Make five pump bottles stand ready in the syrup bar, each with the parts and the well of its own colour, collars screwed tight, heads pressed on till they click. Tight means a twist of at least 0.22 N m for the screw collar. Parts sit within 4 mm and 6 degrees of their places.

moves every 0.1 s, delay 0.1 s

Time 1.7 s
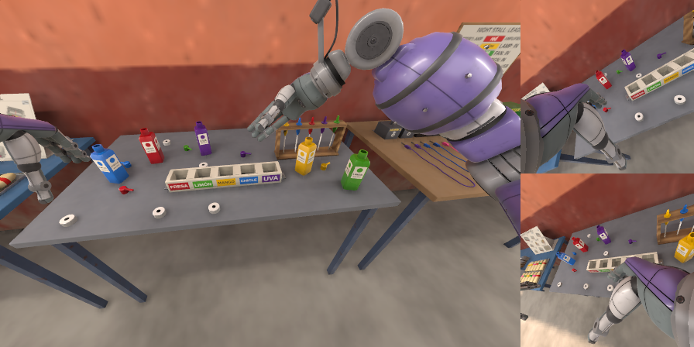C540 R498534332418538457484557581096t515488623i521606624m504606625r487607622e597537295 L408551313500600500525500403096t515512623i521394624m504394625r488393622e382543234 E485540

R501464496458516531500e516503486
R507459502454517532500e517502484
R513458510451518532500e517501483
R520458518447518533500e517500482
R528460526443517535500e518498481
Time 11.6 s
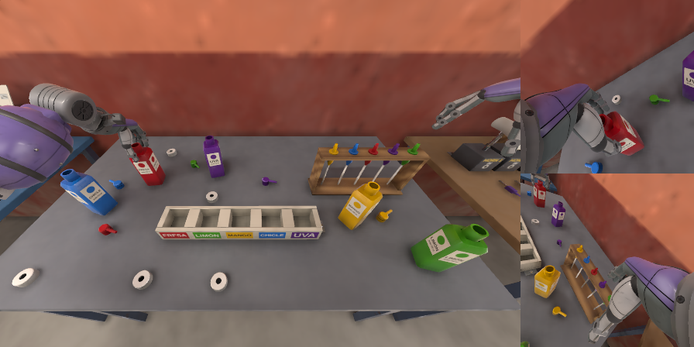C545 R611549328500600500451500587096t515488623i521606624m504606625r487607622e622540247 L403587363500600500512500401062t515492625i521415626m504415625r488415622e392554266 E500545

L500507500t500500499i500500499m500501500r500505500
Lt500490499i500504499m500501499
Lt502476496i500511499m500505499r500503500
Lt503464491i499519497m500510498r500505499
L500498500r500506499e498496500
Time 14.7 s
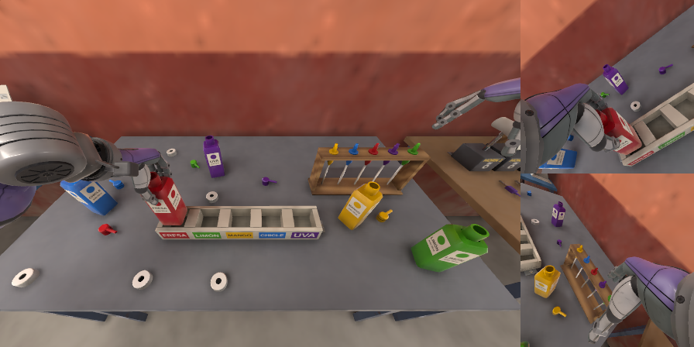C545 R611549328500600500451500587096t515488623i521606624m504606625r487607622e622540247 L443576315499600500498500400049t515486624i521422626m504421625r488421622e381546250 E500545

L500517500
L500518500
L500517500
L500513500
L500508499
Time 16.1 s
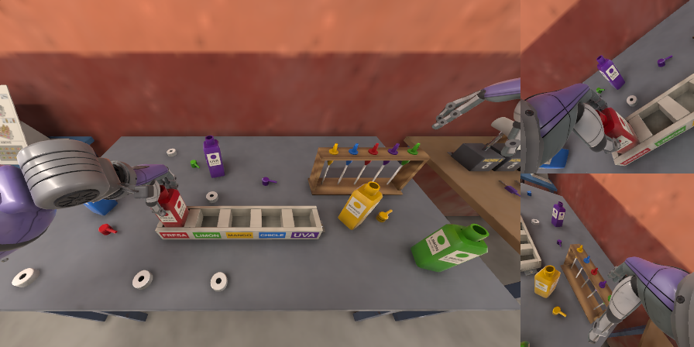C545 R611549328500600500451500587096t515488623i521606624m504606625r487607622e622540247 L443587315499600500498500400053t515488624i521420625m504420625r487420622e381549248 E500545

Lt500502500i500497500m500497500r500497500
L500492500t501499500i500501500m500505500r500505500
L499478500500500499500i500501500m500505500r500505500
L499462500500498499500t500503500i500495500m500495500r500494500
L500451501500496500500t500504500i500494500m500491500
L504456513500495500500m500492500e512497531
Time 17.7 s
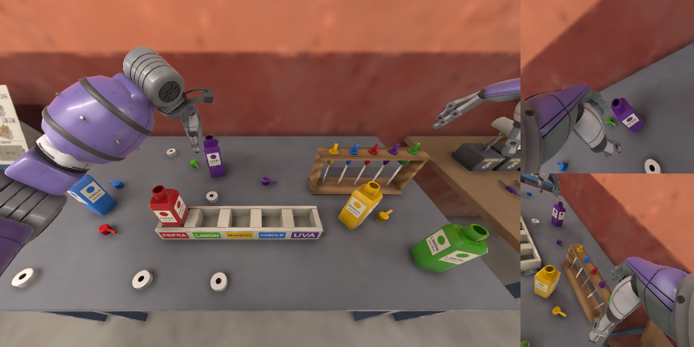C545 R611549328500600500451500587096t515488623i521606624m504606625r487607622e622540247 L456572362501600499522498402064t515493624i521414625m504414625r487413622e415551289 E500545

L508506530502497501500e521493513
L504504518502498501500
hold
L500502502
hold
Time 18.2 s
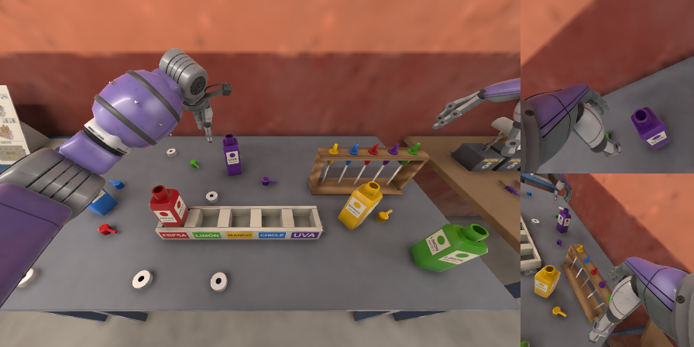C545 R611549328500600500451500587096t515488623i521606624m504606625r487607622e622540247 L459574374500600500526500403064t515493624i521414625m504414625r487413622e422549293 E500545

hold
L510498501
L521496503
L531498504
L534501505500501500500
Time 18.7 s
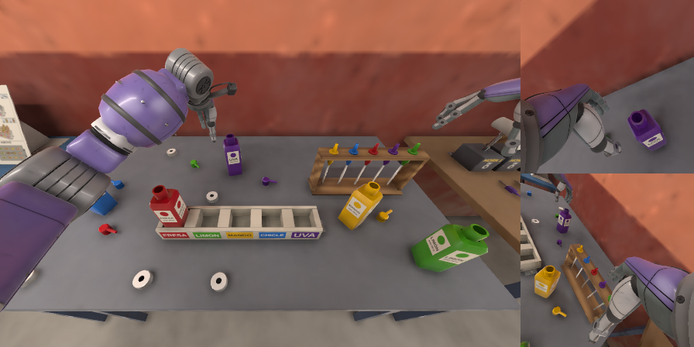C545 R611549328500600500451500587096t515488623i521606624m504606625r487607622e622540247 L465573375500600500526500403064t515493624i521414625m504414625r487413622e427548295 E500545

L530503504
L521502503
L510501501
hold
hold
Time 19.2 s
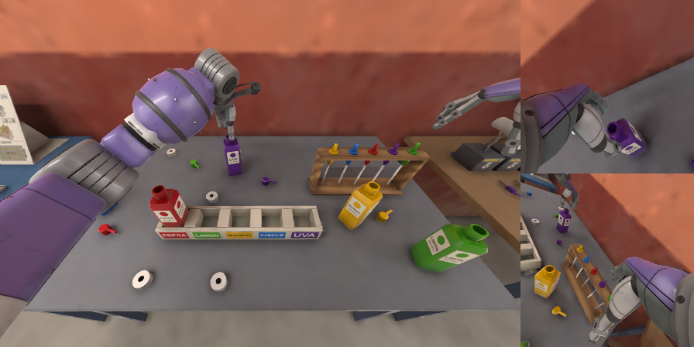C545 R611549328500600500451500587096t515488623i521606624m504606625r487607622e622540247 L476574376500600500525500403064t515493624i521414625m504414625r487413622e434548297 E500545

L500514500
L500528500
L500535500
L500532500t500497500i500502500m500503500r500502500e498512495
L500524500t500492500i500508500m500508500r500508500
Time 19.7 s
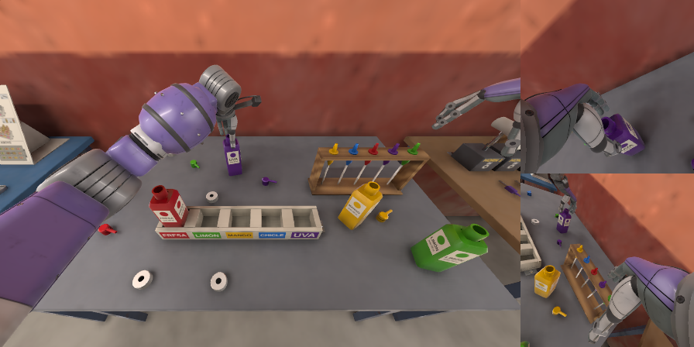C545 R611549328500600500451500587096t515488623i521606624m504606625r487607622e622540247 L476583376500600500525500403064t515493624i521414625m504414625r487413622e434553296 E500545

L500514500t500488500i500512500m500511500r500512500
L500506500t500492500i500504500m500502500r500506500
Lt501480497i500508499m500503499r500503499
Lt503467492i500515497m500507498r500505499
Lt503465491i500517497m500509498
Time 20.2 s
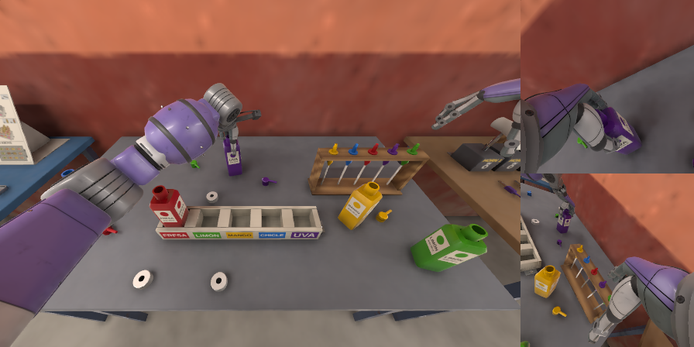C545 R611549328500600500451500587096t515488623i521606624m504606625r487607622e622540247 L476590376500600500525500403050t515486624i521421625m504420625r487420622e434555295 E500545

L500499500t503464490i499521496m500513497
L500486500499501500500
L503473497499502500500r501506499
L515467485501504499500t501466491i500520497m501511498
L528472469501504500500t500469492i500518497m501510498
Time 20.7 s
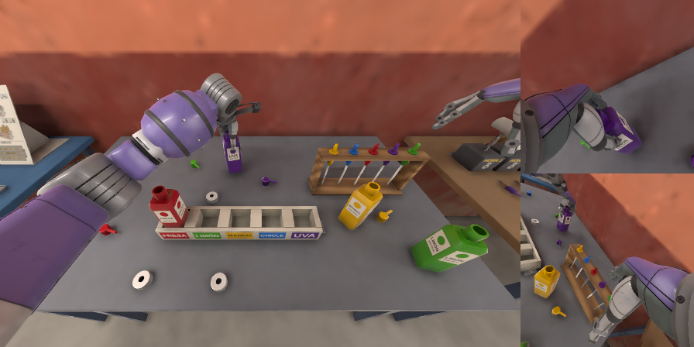C545 R611549328500600500451500587096t515488623i521606624m504606625r487607622e622540246 L477584375500600500523500403049t517485625i520421625m504421625r487421622e434553295 E500545

L537481460500505500500t500471493i500517497r500504500
L539487458499504500500t499473494i500515497m500509498
L540491457499504500500t499475494m500508498e511503502
L540491457500504500500t499476495i500513498e514502503
L540490457500505500500e518500504
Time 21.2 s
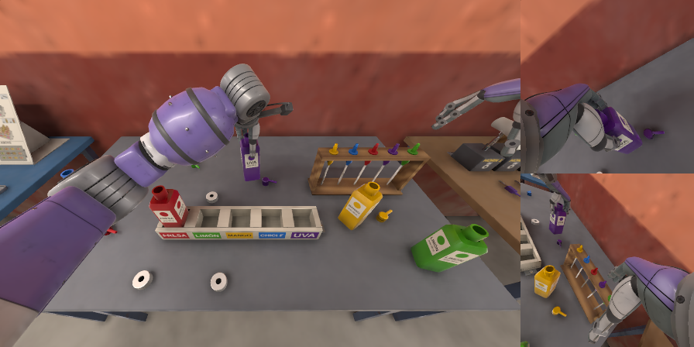C545 R611549328500600500451500587096t515488623i521606624m504606625r487607622e622540246 L496576354500600500515500401049t516486624i521421625m504421625r487421622e436554295 E500545

L540490457499505500500t499475495r501504499e518491506
L540490458499504500500t499474494i500514498e516479509
L540491458499504500500t499472494i500515498e518471510
L540491456499505500500t500471493m500509498e522467510
L540490456499505500500t500470493i500516497e525466508
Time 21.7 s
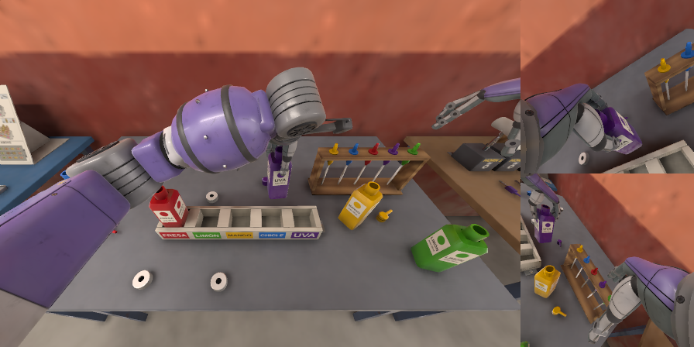C545 R611549328500600500451500587096t515488623i521606624m504606625r487607622e622540247 L516572332500600500507500400049t515486624i521421625m504421625r488421622e445548299 E500545

L537492459500504500500e527465506
L533495465500504500500e525465504
L522505476499503500500e517474502
L510511489499502500500e508485500
L503508497e501494500
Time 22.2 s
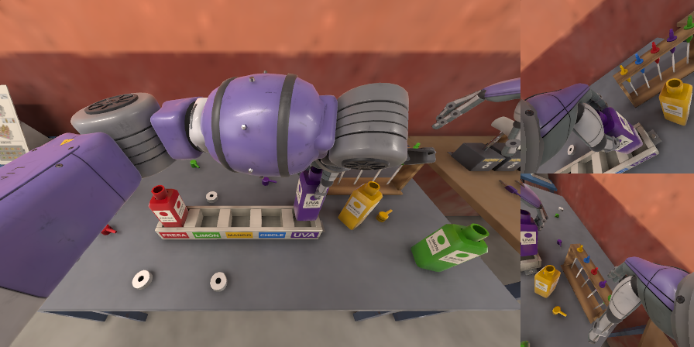C545 R611549328500600500451500587096t515488623i521606624m504606625r487607622e622540247 L532572315500600500501500400049t515486624i521422625m504421625r488421622e457532302 E500545

Lt500471493e500498500
hold
hold
L500501500500501501500e500496500
L500504501e500494500
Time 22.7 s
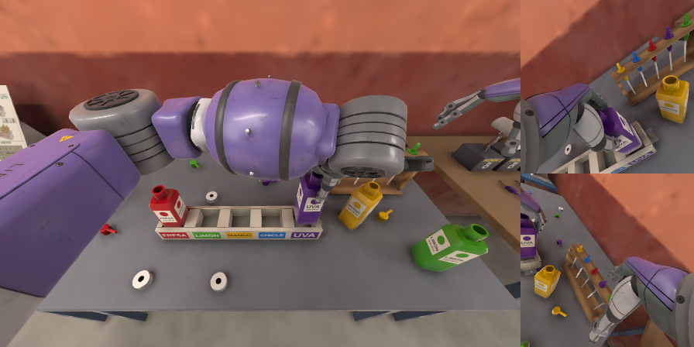C545 R611549328500600500451500587096t515488623i521606624m504606625r487607622e622540247 L532574314500600500500500400049t515486624i521422625m504421625r488421622e458530302 E500545

L500507501e500494500
L500509500e500496500
L500513499e500502500
L500516499e500507500
L500518500e500509500
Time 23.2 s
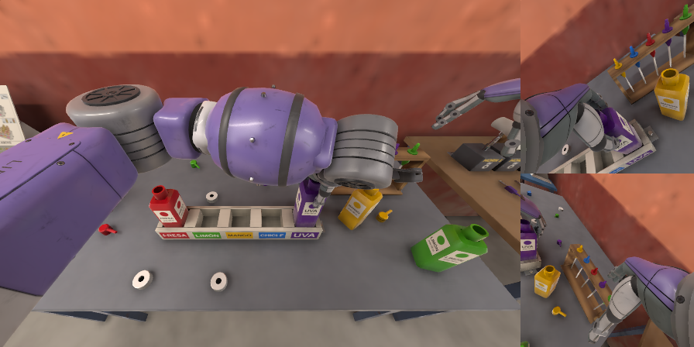C545 R611549328500600500451500587096t515488623i521606624m504606625r487607622e622540247 L532580315499600500499500400049t515486624i521422625m504421625r488421622e458529302 E500545

L500516500t501472494i499515498m501509498e499508500
L500513500
L500509500
hold
hold
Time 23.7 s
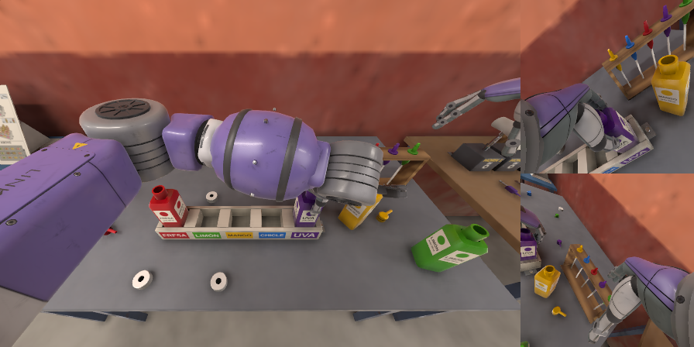C545 R611549328500600500451500587096t515488623i521606624m504606625r487607622e622540247 L533587315499600500499500400049t515486624i521421626m504421625r488421622e458533301 E500545

L500499500
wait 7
Lt501474494i500514497m500508498r500504500
L500500500t500487498i500507499m500504499r500502500
Lt500501500i500499500m500500501r501500500
Lm500499500r500499500
Lt500501500i500498500m500498500r500498500
Lt500501500i500498500m500498500r500497500
Lt500499500i500501500m500501500r500501500
L500491500i500505500m500505500r500505500
L500478499t500499500i500501500m500502500r500501500
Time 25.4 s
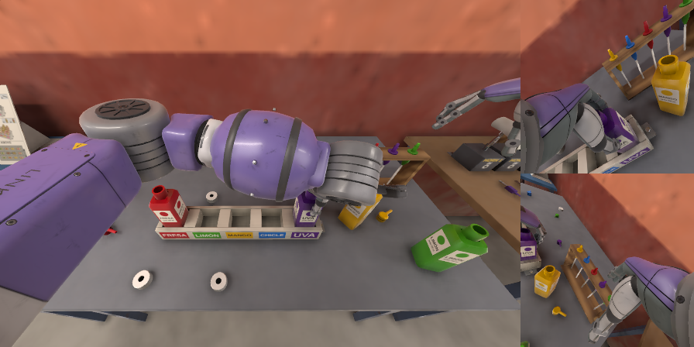C545 R611549328500600500451500587096t515488623i521606624m504606625r487607622e622540247 L533586315499600500499500400053t515488624i521420626m504420626r488420622e458533301 E500545

L500468499500505499500t500505500i500493500m500493500r500493500
L500465500500511499500i500491500m500491499r500491500
L505470501500516500500t500504500i500494500m500494500r500494500
L513481502500518500500i500499500e496488500
L522492503500519500500e503494500
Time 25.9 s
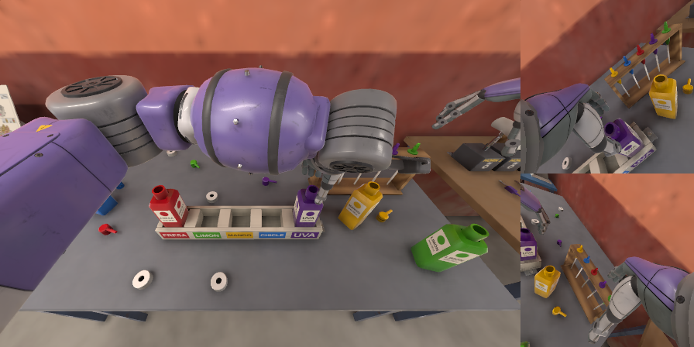C545 R611549328500600500451500587096t515488623i521606624m504606625r487607622e623540247 L534572315500600500482500402065t515493624i521413626m504413625r488413622e455526302 E500545

L528499503500520500500e511498499
L531503503500519500500
L532505504500519500500
L532506504500519499500
L532504504500519499500
